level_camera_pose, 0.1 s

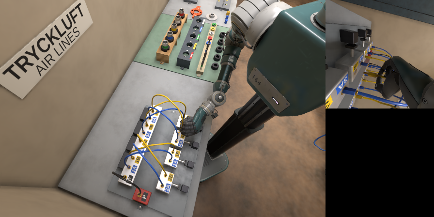R 88 688 269, -91 41 -6, -1 -17 -98, 0, tips 18 37 107, 19 53 109, 6 44 70, -10 41 62, -21 40 56. Base. Camera 821, 1 88 48, 100 -2 0
R522672317409541494499483402000t500500500i500500500m500500500r500500500l500500500 B500500500

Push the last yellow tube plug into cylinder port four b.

R521674317408540495498482402000t500505498i501493496l500500501
